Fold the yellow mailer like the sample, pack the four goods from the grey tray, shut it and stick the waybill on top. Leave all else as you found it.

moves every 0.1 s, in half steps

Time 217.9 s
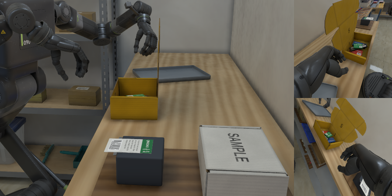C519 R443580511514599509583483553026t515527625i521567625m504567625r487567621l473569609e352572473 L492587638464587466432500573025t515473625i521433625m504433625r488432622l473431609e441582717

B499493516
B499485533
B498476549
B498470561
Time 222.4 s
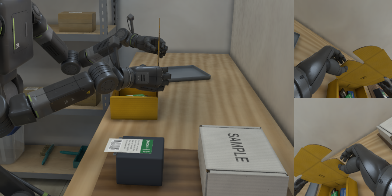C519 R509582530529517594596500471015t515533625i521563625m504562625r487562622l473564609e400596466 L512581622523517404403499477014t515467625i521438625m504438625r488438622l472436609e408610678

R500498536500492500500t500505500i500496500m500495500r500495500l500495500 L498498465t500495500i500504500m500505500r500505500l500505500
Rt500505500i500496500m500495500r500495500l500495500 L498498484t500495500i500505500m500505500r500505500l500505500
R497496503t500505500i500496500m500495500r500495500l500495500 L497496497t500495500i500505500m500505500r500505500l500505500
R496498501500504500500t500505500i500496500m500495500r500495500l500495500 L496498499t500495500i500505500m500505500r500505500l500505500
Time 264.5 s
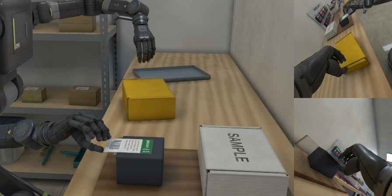C519 R473608453579537452541409496023t515528624i521566625m504566625r487566622l473569610e354627507 L493590611502600492479509597018t515470624i521436626m504436625r488436622l472434609e433543691

R537504495
R525502497
hold
L498498501
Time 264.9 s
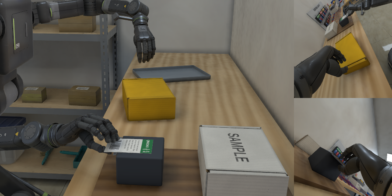C519 R477609452579537451540409496023t515528624i521566625m504566625r487566622l473569610e359628507 L493590611502600492479509597018t515470624i521436626m504436625r488436622l472434609e433543691

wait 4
R497500499
hold
hold
hold
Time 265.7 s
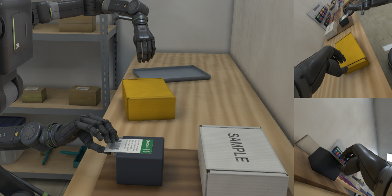C519 R477609452579537452540409496023t515528624i521566625m504566625r487566622l473569610e359628507 L493590611502600492479509597018t515470624i521436626m504436625r488436622l472434609e433542691

Rt500504500i500497500m500498500r500497500l500497500
Rt500506500i500495500m500496500r500494500l500495500
Ri500494500m500496500l500495500
Rt500505500i500494500m500496500r500494500l500494500
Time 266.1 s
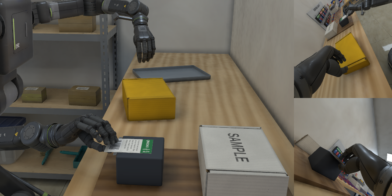C519 R477609452579537452540409496013t515534624i521561626m504562625r487561622l473564610e359628507 L493590611502600492479509597018t515470624i521436626m504436625r488436622l472434609e433542691

Rt500504500i500494500m500496500r500494500l500494500
Rt500504500i500494500m500496500r500494500l500494500
Rt500504500i500494500m500496500r500494500l500494500
Rt500504500m500496500r500495500l500494500
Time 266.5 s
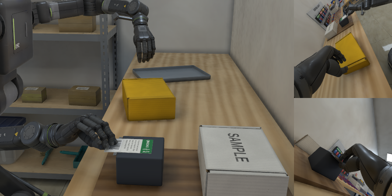C519 R477609452579537452540409496003t515538625i521555626m504557625r487554622l473556610e359628507 L493590611502600492479509597018t515470624i521436626m504436625r488436622l472434609e433542691

Rt500505500i500499499m500495500
Rt500500499m500495500
Rt500500499m500495500
Rt501509497i499491498m500500499r500497500l500497500
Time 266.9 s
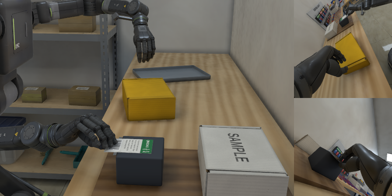C519 R477609452579537452540409496000t515538624i521555626m504552625r487551622l473553610e359628507 L493590611502600492479509597018t515470624i521436626m504436625r488436622l472434609e433543691

Rt502518494i499488496m500500498
Rt502524491i499485495m501498498
R500496500t502521491m501496498r501496498
R500478500t502520492
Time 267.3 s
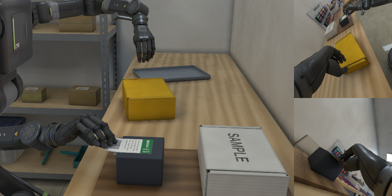C519 R476608452579537451540408496000t516542624i523554626m504553624r487549622l473550610e359628507 L493590611502600492479509597018t515470624i521436626m504436625r488436622l472434609e433542691

R503458501i497485494r501495498
R502440499m500496498
R502432499500496500500t502518492r501498499
R499420498500488500500m500494497r500501500
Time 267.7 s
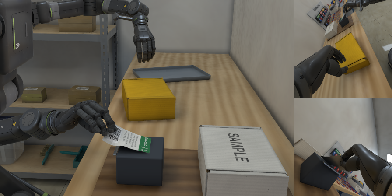C519 R477598452580537453540409497000t515544623i520554626m504554625r488545620l473550610e358626499 L493590611502600492479509597018t515470624i521436626m504436625r488436622l472434609e433543691

R502412499500478500500
R510406509500466500500t503517493r499500500
R523410528500454500500
R544432563498444501500
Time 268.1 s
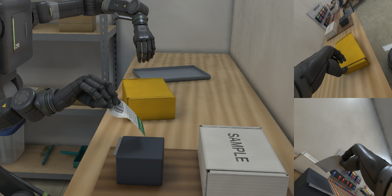C519 R480581456589537473540409506000t515544623i520554626m504554625r487546621l473550610e354612474 L493590611502600492479509597018t515470624i521436626m504436625r488436622l472434609e433543691

R564464594499440503500
R576486615499436503500
R578492620499436503500r501501501
R576494619499438503500
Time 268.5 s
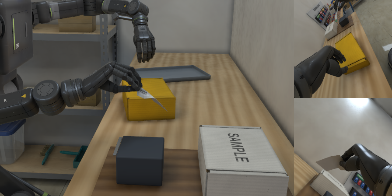C519 R494579478592539510536409523000t515544623i520554626m504554625r488546621l473550610e364596458 L493590611502600492478508597018t515470624i521436626m504436625r488436622l472434609e433542691

R572494616498440501500
R562494618498440501500e611448483
R551494622496442501500e610460498
R534496628496444501500
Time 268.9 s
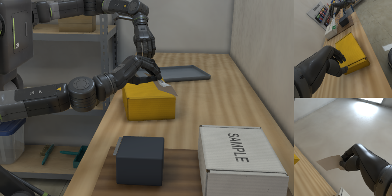C519 R505578501581540542526410536000t515544623i520554626m504554625r488547621l473550610e384586454 L493590611502600492479508597018t515470624i521436626m504436625r488436622l472434609e433542691

R520498631494448502500
R505498630494452502500
R496498627494456502500
R489500626494458500500
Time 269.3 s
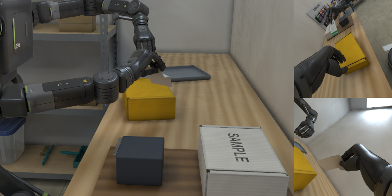C519 R506579526564543563515412545000t515544623i520554626m504554625r488547621l473550610e399583457 L493590611501600492479508597018t515470624i521436626m504436625r488436622l472434609e433542691

R488500624494458500500
R487500622494458500500
R488500624494458502500
R487502622494460502500t503516494r500499499
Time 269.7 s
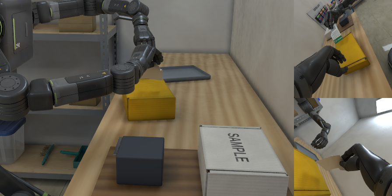C519 R503580549545546577502414551000t515544623i520554626m504554625r488547621l473550610e413582465 L493590611502600492478509597018t515470624i521436626m504436625r488436622l472434609e433542691

R487502622494460500500
R489508609492470501500
R489514591491482499500
R491514557494492500500
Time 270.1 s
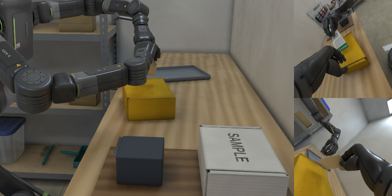C519 R501582569531550581493417555000t515544624i520554626m504554625r488546621l473550610e425581475 L493590611501600492479509597018t515470624i521436626m504436625r488436622l472434609e433542691

R494506524
hold
hold
hold
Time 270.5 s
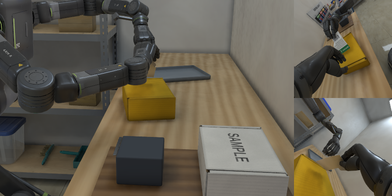C519 R500583570530551581493417555000t515544624i520554626m504554625r488546621l473550610e426582477 L493590611502600492479509597018t515470624i521436626m504436625r488436622l472434609e433542691

hold
R497520514496500499500 L498504490504502499500
R494540525491500499500 L499508479506504500500
R494550517489500498500 L500510470509504501500
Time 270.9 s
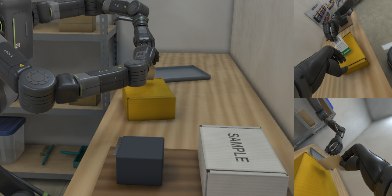C519 R500587573530554579493419558000t515544624i520554626m504554625r488546621l473550610e426582478 L493591609501600494480506598018t515470624i521436626m504436625r488436622l472434609e434542689

R498544494490500497500 L502510471509504501500
R500538477491500499500 L500510470509504501500
R499536475491500499500 L499512468509506501500
R501532478489500500500 L503520450
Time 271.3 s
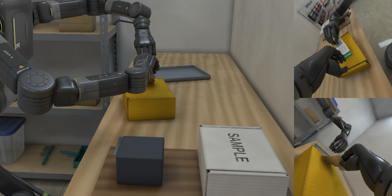C519 R500595570531558576492422563000t515544624i520554626m504554625r488546621l473550610e425583478 L494594603500600500483500599018t515470624i521436626m504436625r488436622l472434609e438541684

R500530483489500498500 L506528430
R502526487489500498500 L508536416
R500524489489500498500 L507538421
R498514494 L505540443
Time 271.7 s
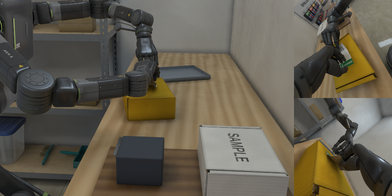C519 R501601567531563571491427568000t515544624i520554626m504554625r488546621l473550610e425583477 L496601589500600500483500599018t515470624i521436626m504436625r488436622l472434609e445543673

R497506497496500499500 L503538467
Rt502515493i500485493m500493496 L501538485
L501534491
L498522494
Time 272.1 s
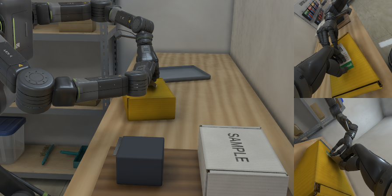C519 R501601567532563571491428569000t515543624i523553626m503554624r488546621l473550610e425582477 L496606585501600500483500599018t516470624i521438625m504437625r488436622l472434609e447546669

Rt502515494i498487495m501494497
L498518501501500502500i500498500
L498518501i500497500
Li500496501
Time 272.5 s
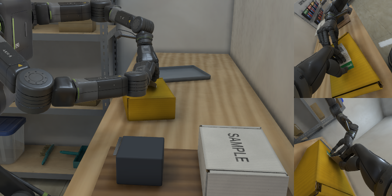C519 R500601567532563571491428569000t515543624i523553626m504554624r488546621l473550610e425582477 L496606585500600500483500599018t515471624i521438625m504437625r488436622l472434609e447546668

Rt501508497i498494498m500497499 Lt499499500
Rt499500500i500501500m499500500 Lt500497499i500499500
Rt500499500m500501500r500501500l500501500 Lt500492499i500501500m500501500
Rt500498500i501501500m500502500r500502500l500502500 Lt501489497i500503499m500502499
Rt500497500i500502500m500502500r500503500l500503500 Lt501486497i500504499m500503499
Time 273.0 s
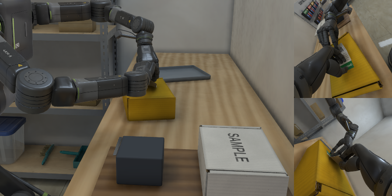C519 R500601567532564570491428569000t515541624i523554626m504555624r488548621l473551610e425582477 L496606585500600501483499599015t516469624i521440624m504438624r488436622l472434609e447546668

Rt500496500i500503500m500503500r500504500l500504500 Lt501488497
Rt500489500i500511500m500509500r500514501l500512500 Lt500492498i500501500m500501500
Rt500488500i499508499m500507500r500511500l500513500 Lt500498500i500499501m500499501
R500496500t499488501m500504501r500508500l499509500 Lt499502501i500497501m500497501
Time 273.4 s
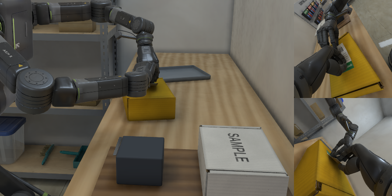C519 R501602567531564571491428569017t516531624i523563625m504563624r488560621l473564610e425582477 L497607585500600500483500599003t516461622i521443623m504441623r488436622l472434609e447547668

Rt499492501i498501500m500501501r500505500l500505500 Lt499504502i500496502m500496502
Rt499495500 Lt499506502i500495502
Rr500503501
Rt498498500 Lt499507502i500494502
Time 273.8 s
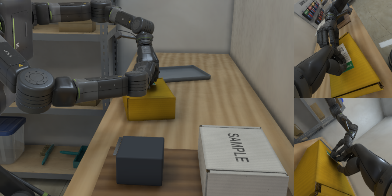C519 R501601567531564571491428569022t516526624i521562626m504563625r488564622l473566610e425582477 L497607585500600499483501599003t516460622i521443623m504440624r488436622l472434609e447547669

Rt498500500 Lt499508502
Ri500502500
Rt500503500 Lm500496502
Rt500504500i500501500 Lt499508502
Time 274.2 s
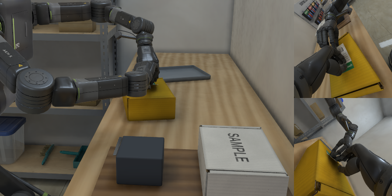C519 R501601567532563571491428569022t515527624i521564625m504563625r488564622l473566610e425582477 L497607584500600499483501599004t516461622i520443623m504440624r488436622l472434609e447547669

hold
Rt500502500
R499498503
R499498504
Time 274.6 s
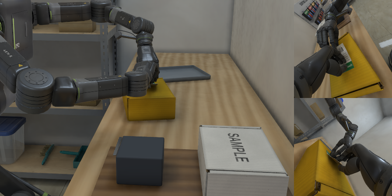C519 R501601567532564571491428569019t515530624i521563626m504563625r488564622l473566610e425582477 L497607585500600499483501599006t516463622i520443623m504440624r488436622l472434609e447547669

hold
hold
hold
R499496492
R501494480i500502500
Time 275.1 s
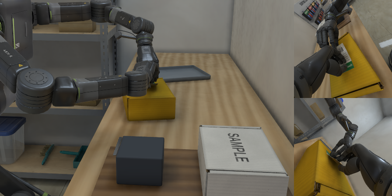C519 R501601567531563571491428569019t515530624i521563625m504563625r488564622l473566610e425582477 L497607585500600499483501599006t516463622i520443623m504440624r488436622l472434609e447547669

R502492471
R502490465i500500499
R499482445502506499500i500499500
R496474420504514501500
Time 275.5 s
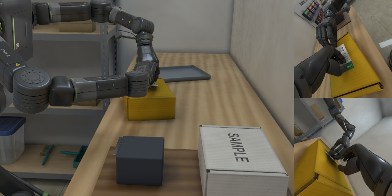C519 R501599560532563570491428569019t515530624i521564625m504563625r488564622l473567610e423581474 L497607585500600499483501599006t516463622i521443624m504440624r488436622l472434609e447547669

R490470403504518501500
R488470398504520501500
R488470398506520500500
R490470397506520500500
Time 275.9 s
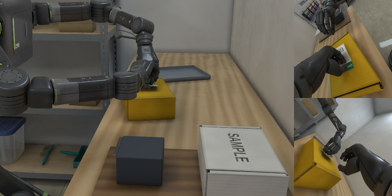C519 R500594541541561568500426567019t515530624i521563625m504563625r488564622l473567610e412578463 L497607584500600499483501599006t516463622i520443623m504440624r488436622l472434609e447547669

R491468399506520500500
R491470405504518501500
R494480436503512501500
hold
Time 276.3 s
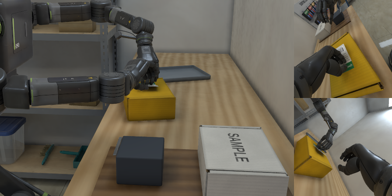C519 R499589523549559564508424564019t515530624i521563625m504563625r488564622l473567610e403575455 L497606584500600500483500599006t516463622i520443624m504440624r488436622l472434609e447547669

R500498500500502500500
hold
hold
hold
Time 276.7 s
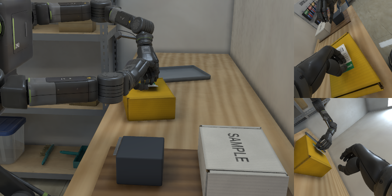C519 R499589523549559564508423564019t515530624i521563625m504563625r488564622l473567610e402575455 L497606584500600500483501599006t516463622i520443624m504440624r488436622l472434609e447547669

L497490503
L497468499
L502458471
R496496501 L505462443t500502501i500498500
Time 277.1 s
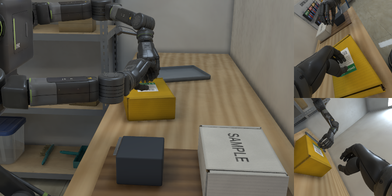C519 R499589523549559564509423564019t515530624i521563625m504563625r488564622l473567610e402575455 L497602581500600500483500599016t515469624i521438625m504437625r488436622l472434609e448545667

L506482423
L506496423
L504514447
L502528476
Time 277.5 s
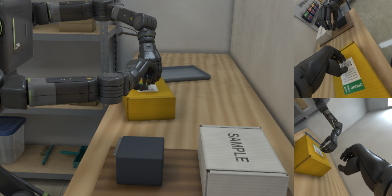C519 R499589522549559564509423564019t515530624i521563625m504563625r488564622l473567610e402575455 L498602569500600500483499599018t515470624i521436625m504437625r488436622l472434609e452544656

L499536498
L499534503
L499522503
hold
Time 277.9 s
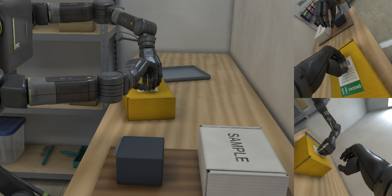C519 R499588523549559564508424564019t515530624i521563625m504563625r488564622l473567610e402574455 L499606569500600500483500599018t515470624i521436625m504437625r488436622l472434609e452547655

hold
hold
L497512503
Rt500494500i500506500m500506500r500506500l499506500 L497498503t499506500i500494500m499493500r500495500l500495500
Rt500489500i500512500m500512500r500510500l500510500 L497472503t499513499i500489500m499489499r500490500l500489500
